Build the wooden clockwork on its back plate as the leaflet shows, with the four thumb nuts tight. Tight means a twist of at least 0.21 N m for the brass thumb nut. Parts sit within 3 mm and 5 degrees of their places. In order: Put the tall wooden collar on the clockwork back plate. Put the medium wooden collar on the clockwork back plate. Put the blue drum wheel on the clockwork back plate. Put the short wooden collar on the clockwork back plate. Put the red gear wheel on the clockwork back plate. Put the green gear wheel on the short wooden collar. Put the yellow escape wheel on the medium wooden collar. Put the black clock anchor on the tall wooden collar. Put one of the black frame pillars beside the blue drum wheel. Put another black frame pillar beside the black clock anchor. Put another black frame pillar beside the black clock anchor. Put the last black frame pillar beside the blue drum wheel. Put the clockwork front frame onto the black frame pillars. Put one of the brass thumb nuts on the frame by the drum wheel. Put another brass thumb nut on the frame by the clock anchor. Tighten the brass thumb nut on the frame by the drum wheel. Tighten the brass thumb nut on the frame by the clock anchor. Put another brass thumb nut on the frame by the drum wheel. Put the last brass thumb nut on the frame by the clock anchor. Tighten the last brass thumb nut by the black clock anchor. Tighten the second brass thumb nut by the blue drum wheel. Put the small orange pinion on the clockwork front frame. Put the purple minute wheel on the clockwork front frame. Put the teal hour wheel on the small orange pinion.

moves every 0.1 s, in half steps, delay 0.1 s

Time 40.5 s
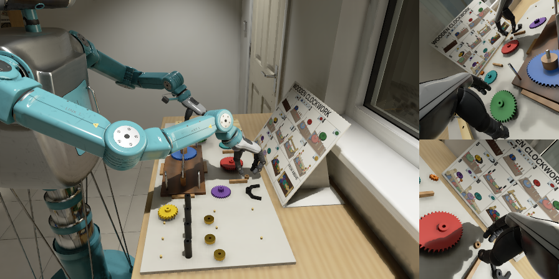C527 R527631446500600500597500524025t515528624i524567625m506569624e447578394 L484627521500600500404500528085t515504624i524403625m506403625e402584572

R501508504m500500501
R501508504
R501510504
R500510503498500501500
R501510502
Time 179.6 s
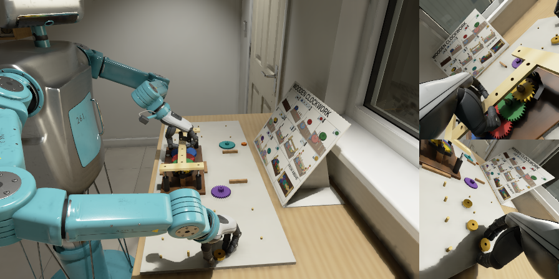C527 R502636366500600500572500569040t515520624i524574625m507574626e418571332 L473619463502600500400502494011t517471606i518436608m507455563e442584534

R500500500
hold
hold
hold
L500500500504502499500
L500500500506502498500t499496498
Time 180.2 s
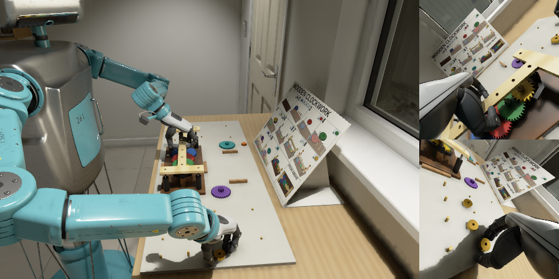C527 R502636366500600500572500569040t515520624i524574625m507574625e418571332 L473620463502600501400502495011t517471606i518436608m507455563e442584534

L500502500504500499500
L500504500
L500506500
L499506498
L500506500
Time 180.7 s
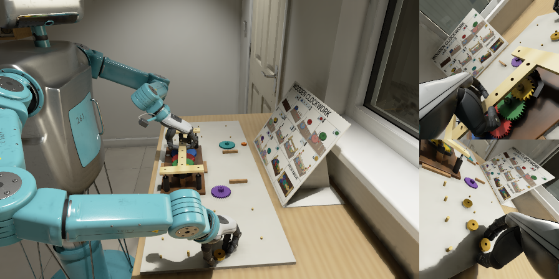C527 R502636366500600500572500569040t515520624i524574625m507574625e418571332 L473621463502600503400502495011t517471606i518436608m507455563e442584533

L500508500
L500510500e500498503
L500510500
L500508500
L498508501
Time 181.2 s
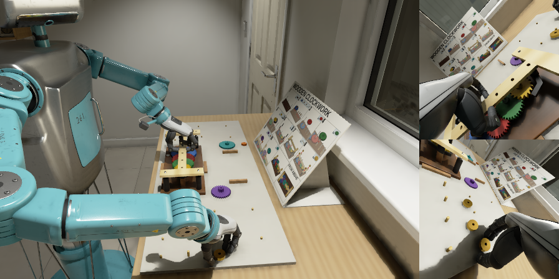C527 R502636366500600500572500569040t515520624i524574625m507574625e418571332 L473623463502600503400502494011t517471606i518436608m507455563e442584533

L500506500
L500506500
L500506500
L500506500
L500510500
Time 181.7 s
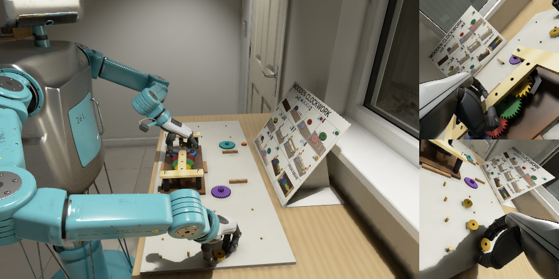C527 R502636366500600500572500569040t515520624i524574625m507574625e418571332 L473625463502600503400502495010t517471606i518436608m507455563e441585533

L500500500
hold
L500500500
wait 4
L501502502
hold
hold
L500502503
L500504503
L498504501
hold
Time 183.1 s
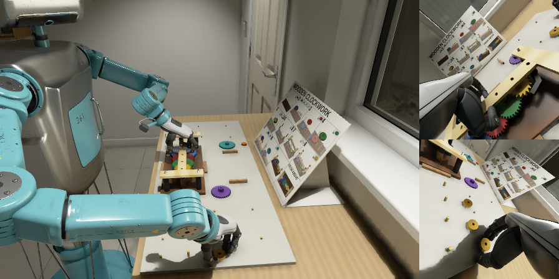C527 R502636366500600500572500569040t515520624i524574625m507574625e418571332 L473625463502600503400502495010t517471606i518436608m507455563e441585534

L497502500
L499502498
L499504498
hold
L502502499
hold
L503504500
hold
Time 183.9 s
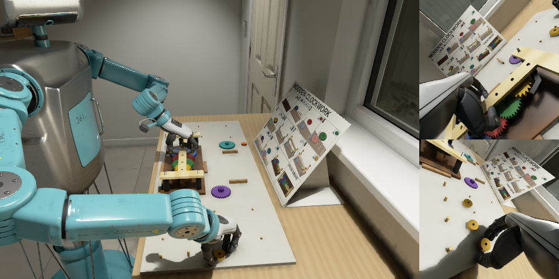C527 R502636366500600500572500569040t515520624i524574625m507574625e418571332 L473625463502600503400502494011t517471606i518436608m507455563e441585533

hold
L498500501
L498502501
L500504500
L500504500
hold
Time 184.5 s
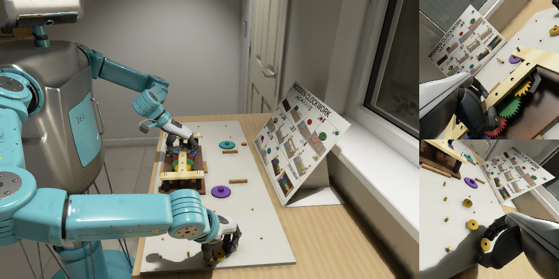C527 R502636366500600500572500569040t515520624i524574625m507574625e418571332 L473626463502600503400502494011t517471606i518436608m507455563e441586533

hold
Rt500501500i500498500m500498500 Lt499497499i501507497
Rt500505500i500495500m500495500 Lt500499499i501503499
Ri500495500m500495500 Lt500501500i500499500
Rt500504500i500495500m500495500 Lt500501500
Rt500503500i500495500m500495500 Lt500502500i500499500
Rt500503500i500495500m500495500 Lt500503500i500498500
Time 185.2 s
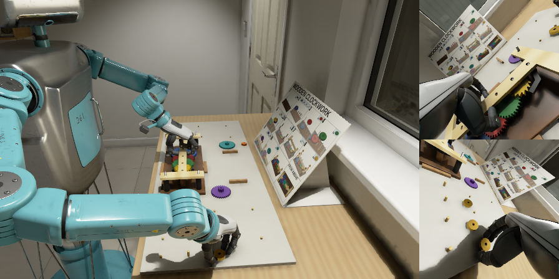C527 R502636366500600500572500569030t515524624i524569625m507569625e418571332 L473626463502600503400502495013t517472607i517434608m507455563e441586534

Rt500503500i500495500m500495500 Lt499505500i499495499m500500501
Rt500504500i500494500m500495500 Lt499506500i499493499m500501505
Rt500499500i500499500m500494500 Lt499503500i499495500m500501506
Rt500504499i499498499m500498499 Lt500501500i500498500m500500506
Rt501511497i499496498m499497497 Lm499500506
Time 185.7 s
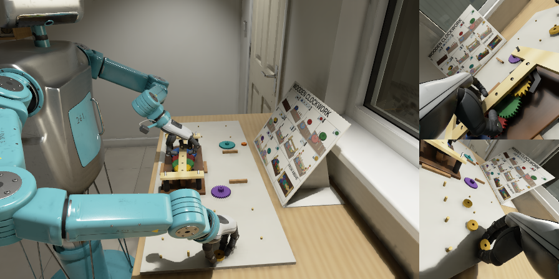C527 R502636366500600500572500569023t515525624i524563626m507562626e418571332 L473626463502600503400502495022t516479607i516427608m507457568e441586534

Rt501514497i499494498m499497497 Lm499500505
Rt501511498i499495499
Ri499494499m500496499 Lm500500502
Rm500495499
Rt501510498i499493498
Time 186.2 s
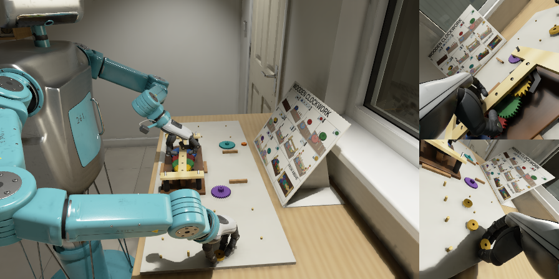C527 R502636366500600500572500569020t515528624i524563626m506562625e418571332 L473626463502600503400502495022t516479607i517427608m506457574e441586534

Rt501511497
L500492500
Rt501512497 L500480500
Rm500495498 L499464508500502500500
L497452520500504500500
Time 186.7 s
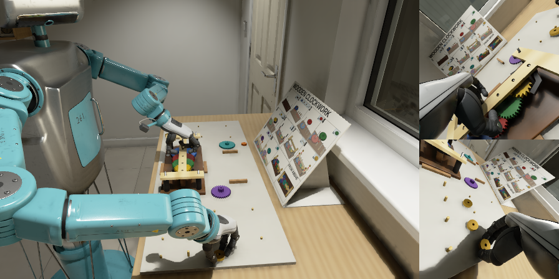C527 R502636366500600500572500569020t515528624i524563626m506562625e418571332 L473624463502600503400502495022t516479607i517427608m506457574e441585533

R500494500t502513497 L498452548498510501500
R500488500i499493498 L494460578500518503500
R500474503 L493468596500520503500e460468610
R499462506 L491474600498518501500e447466612
R497448520500504500500t501514496i498492497m500494497 L491478600498516501500e435468605
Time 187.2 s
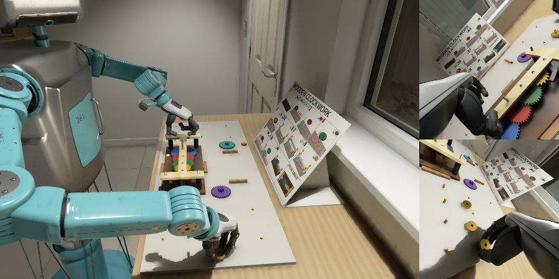C527 R501632366500600500572500569020t515528624i524563626m506562625e418569332 L472612482502600502400501508022t516479607i517427608m506457574e434577557

R493442542500508500500 L491482600500514503500e426468600
R489444567500510500500 L492486602500514503500e416466592
R487452588500512500500 L492486602498514501500e406464585
R485462599500514500500 L492488602498516501500e399458575
R483470603501514502500 L492492602498516501500
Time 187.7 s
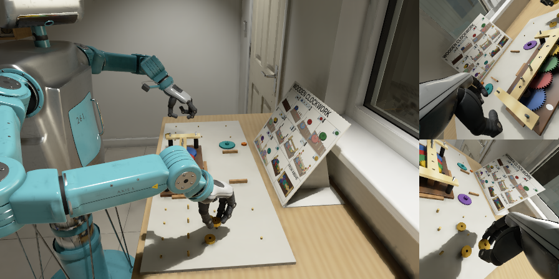C527 R499618383501600500578500563019t514528624i524563625m506561624e420565332 L469608509501600501402501522022t516479607i517427608m506457574e410567582

R483476603501512502500 L494496591500516500500
R484480605502510499500 L495502575500516500500
R485484607502510499500 L497506554498512501500
R484488608501510502500 L497508534498508501500
R483490606501510502500t503514496m500496499 L499506516
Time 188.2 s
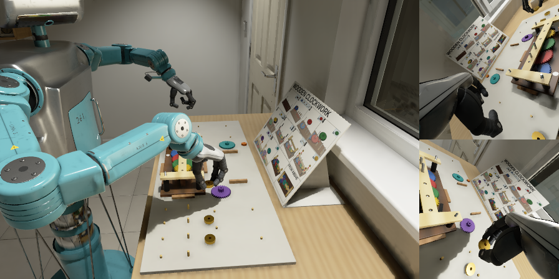C527 R495613411501600500584499554019t514528624i524563625m506561624e432569342 L468608529500600500406501535022t516479607i517427608m506457574e393560590

R483490606500510500500e557510565
R483492606500510500500e558508574 L500502500
R483494606500510500500e554512582
R484498608500510500500e549514588
R484496608502510499500e544510596
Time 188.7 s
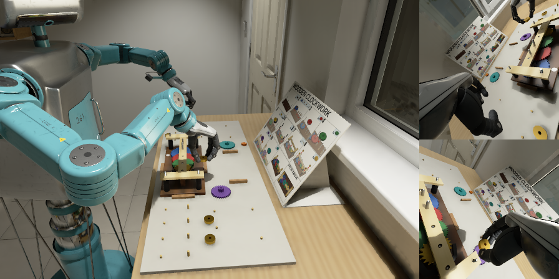C527 R491611437500600500588500547019t515529624i524563625m507561625e444572357 L468608530500600500407500536022t516479607i517427608m506457574e393560590

R483498606502510499500e538508598
R483500606500510500500e530506604
R484500608500510500500e523504607
R483502606500510500500e515502610
R483506606500512500500e506500611
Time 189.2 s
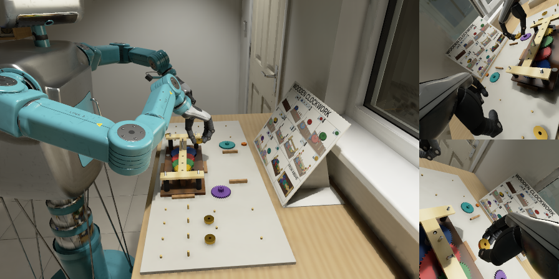C527 R487610467500600500593500538019t515529624i524563625m507561625e454574385 L468608530500600500407501536022t516479607i517427608m506457574e393560590

R484506605500514497500
R483506593500512497500
R486508577502512499500e492478582
R491510553500510500500e495470555
R497510534e496480535
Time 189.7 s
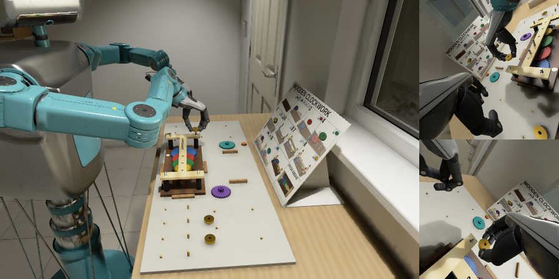C527 R483612493500600500596500526019t515529624i524563625m507561625e454572413 L468608530500600500407500536022t516479607i517427608m506457574e393560590

R497508517t502512497e497492517
R499502506502500499500t502509497i499493498m500498499
hold
hold
hold
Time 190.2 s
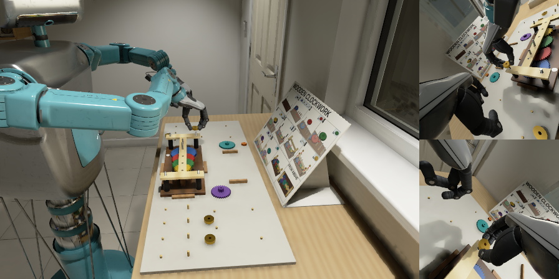C527 R483614497501600500597499524019t515528624i524563625m507562625e453569418 L468608530500600500407501536022t516479607i517427608m506457574e393560590

hold
R502500499
R503502498e503490498
R502502496e505484497
R502500496e503486498
R503504498e502492499
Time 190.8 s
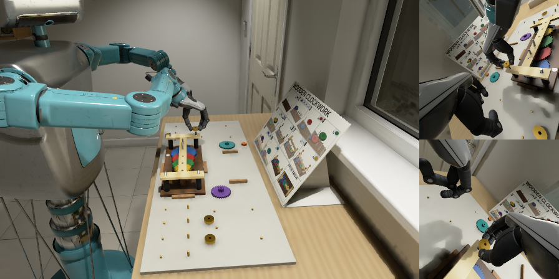C527 R483614497501600500597499524019t515528623i524563625m507562625e454567417 L468608530500600500407501536022t516479607i517427608m506457574e393560590

R502508499
R500508500 L500500500
R500508500
R500508500
R500506500
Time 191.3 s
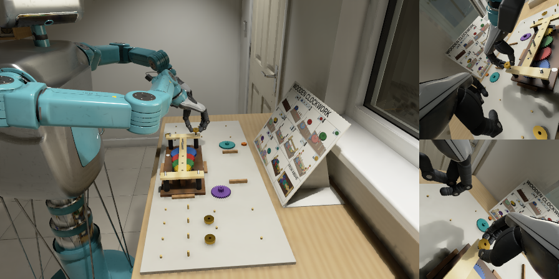C527 R483616497501600500597499524019t515528623i524563625m507562625e454567417 L468608530500600500407500536022t516479607i517427608m506457574e393560590

R500508500
R500510500
R500508500
R500506500
hold
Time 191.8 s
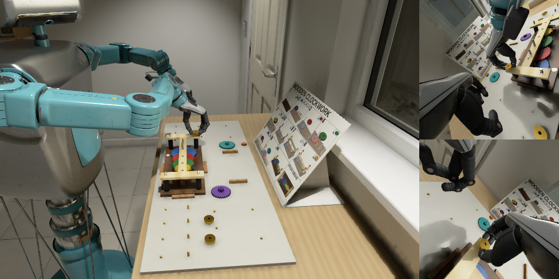C527 R483618497501600500597499524020t515528624i524563625m507561624e454568417 L468608530500600500407501536022t516479607i517427608m506457574e393560590

hold
Rt501509498i499494498m500498500
Rt500504499i499497499m500499500
Rt500499500i500501500m500501500
Rt500499500i500501500
Rt500498500i500502500m500502500
Rt500498500i500502500m500503500
Rt500496500i500505500m500505500
Rt500493500i500509500m500510500
Rt500495500
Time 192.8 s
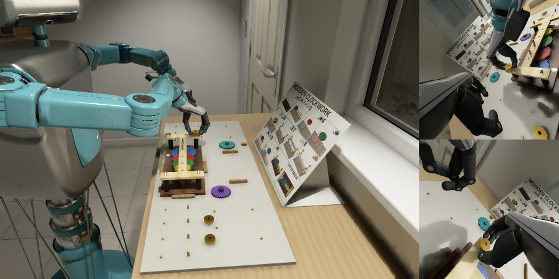C527 R483618497501600500597499524027t515524624i524567625m507565625e454569417 L468608530500600500407501536022t516479607i517427608m506457574e393560590

hold
Rm500503500
Rt500500501m500501501
hold
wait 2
R500490500
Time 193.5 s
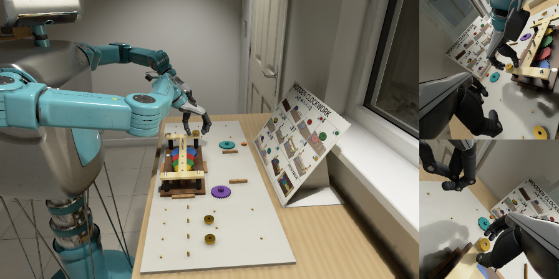C527 R483618497501600500597499524040t515520625i524574625m507574626e454569417 L468608530500600500407501536022t516479607i517427608m506457574e393560590

R499478498
R503468483 L502492496
R506462464 L505484489500496500500
R509466434500496500500 L515482470501490502500
R512476407498494501500e518486406 L524484451501486502500
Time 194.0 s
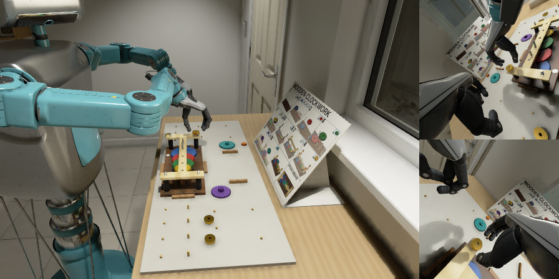C527 R484611491501600500597499525040t515520625i524574625m507574626e456565408 L469606529500600500406500534022t516479607i517427608m506457574e397561589

R516488395500494503500e512490393 L531492436500486500500
R515496393500494503500e501496388 L535502428502486499500
R514500392500496500500e491500391 L535510426502484499500
R514504392500496500500e483500394 L535516426500484500500
R514508392498496501500e475500397 L531520436500486500500
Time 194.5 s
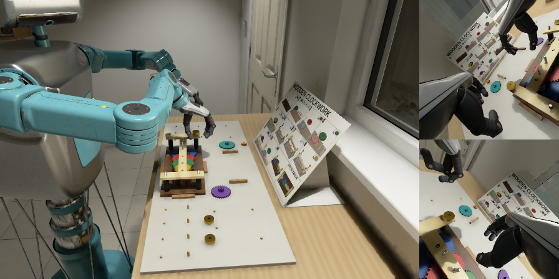C527 R487609466501600500596499530040t515520625i524574625m507574626e456564385 L476606512500600500402500522022t516479607i517427608m506457574e414567580

R515512393498496501500e468500400 L524522448500486500500
R513512395498496501500e460500403 L516520467499490498500
R513514395498496501500e454500408 L507518483500494497500
R513518395500496500500e447498412 L503512493
R514520396500496500500e443496418 L502504499500500500500
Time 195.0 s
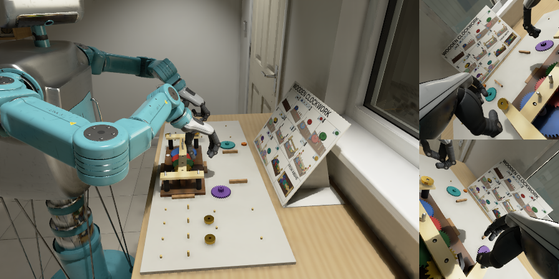C527 R490611437501600500594500533040t515520625i524574625m507574626e446564358 L482611500500600500401500511022t516479607i517427608m506457574e426573569

R514522396500496500500e440496427
R514526396501496502500e439496435
R514532396501496502500e440496444 L500500500
R514538399498496501500e443498452
R511542416498496501500e457500467
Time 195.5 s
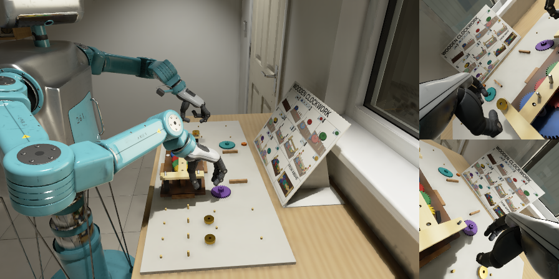C527 R494618408500600501593500537040t515520625i524574625m507574626e430563338 L482611500500600500401500511022t516479607i517427608m506457574e426573569

R509542437500496500500
R506536461
R502530479499498498500
R500518493
hold
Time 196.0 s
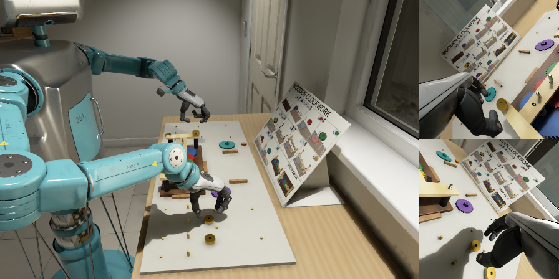C527 R495628393500600500592500540040t515520625i524574625m507574626e422564333 L482612500500600500401500511022t516479607i517427608m506457574e426573569

hold
hold
hold
R500510510
R500520517501500502500
R500526514
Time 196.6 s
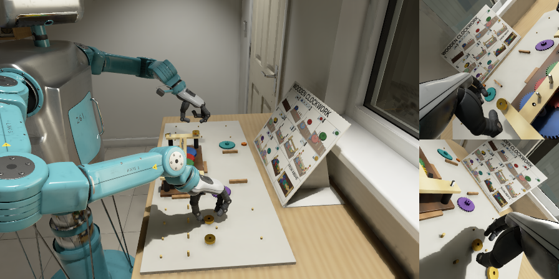C527 R495631394500600500591500540040t515520625i524574625m507574626e423565334 L482611500500600500401500511022t516479607i517427608m506457574e426573569

R500526507
R500520503
R500514500
hold
hold
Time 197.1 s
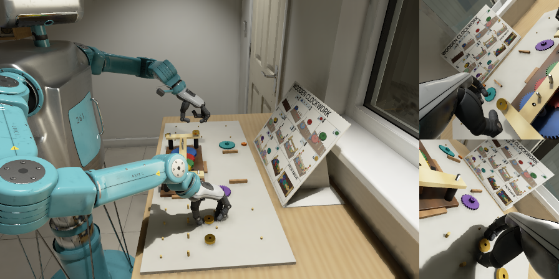C527 R496636396500600500591500540040t515520625i524574625m507574626e424568335 L482611500500600500401500511022t516479607i517427608m506457574e426573569

hold
Rt501506500i499495500m500494500
hold
Rt500506500m500494500
Rt500505500i500496500m500494500
Rt500504500i500496500m500494500
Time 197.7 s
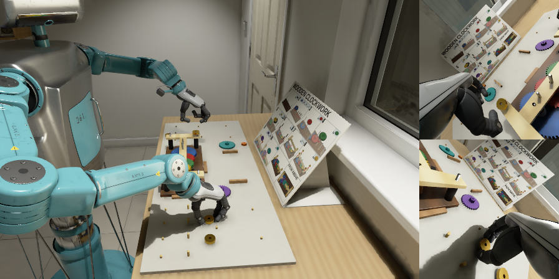C527 R496636396500600500591500540028t515526625i523570625m507567626e424568335 L482611500500600500401500511022t516479607i517427608m506457574e426573569

Rt500505500i500496500m500494500
Rt500500499i500496500m500499499
Ri500496500
Rt500504499i500500499m500497499
Rt501511498i500499499m499494499
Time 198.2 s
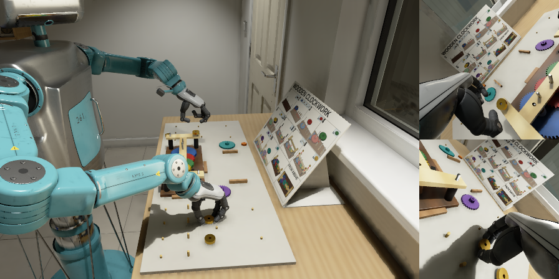C527 R496636396500600500591500540022t515527624i524565625m507564625e424568335 L482612500500600500401500511022t516479607i517427608m506457574e426573569

Rt501515497i499497499m499493498
Rt501512497i499495499
Rm500493497
hold
hold
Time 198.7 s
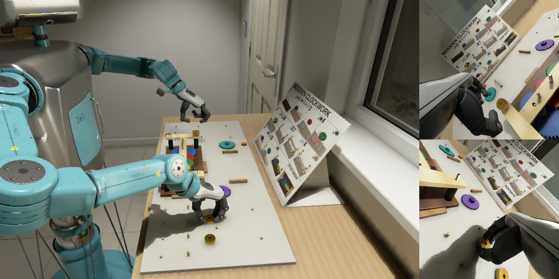C527 R496636396500600500591500540019t516530624i523565625m506563626e424568335 L482612500500600500401500511022t516479607i517427608m506457574e426573569

hold
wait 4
R500498500
R500492500t499511498
R500482500
R498470501
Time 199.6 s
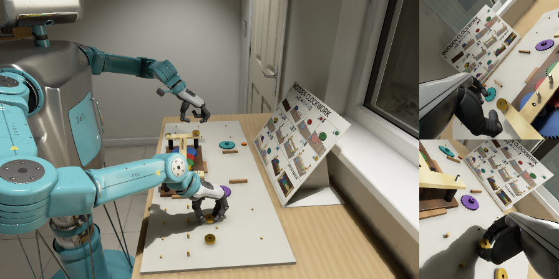C527 R496634396500600500591500540020t515529625i523565625m506563625e424567335 L482612500500600500401500511022t516479607i517427608m506457574e426573569

R497458507500496500500
R496446518500488500500
R493438535500480500500
R488440555500474500500
R484448570498472501500e531480519
